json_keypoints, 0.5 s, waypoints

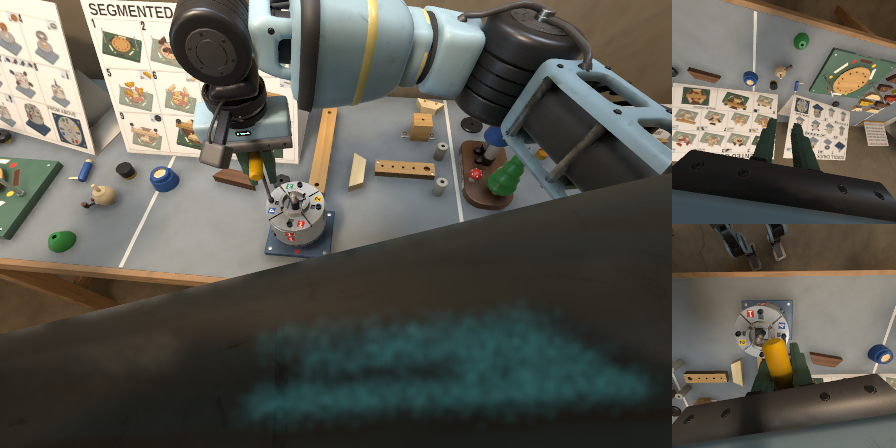R 424 17 182, 0 0 -100, 13 99 0, 18. L 467 380 315, 58 -1 -82, 30 94 19, 21. Base. Head -15 60. Camera 108 -17 542, 48 -13 -87, -26 -97 0
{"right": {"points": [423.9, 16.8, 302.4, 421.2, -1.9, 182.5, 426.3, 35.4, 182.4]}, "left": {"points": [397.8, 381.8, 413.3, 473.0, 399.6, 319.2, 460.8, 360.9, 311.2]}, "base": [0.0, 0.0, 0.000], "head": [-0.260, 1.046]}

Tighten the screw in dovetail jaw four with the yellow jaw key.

{"right": {"points": [423.9, 16.5, 302.9, 432.0, 10.6, 182.9, 415.7, 22.1, 182.9]}, "left": {"points": [397.9, 381.9, 413.1, 473.1, 399.7, 319.0, 460.9, 361.0, 311.0]}, "base": [-0.1, 0.0, 0.000]}
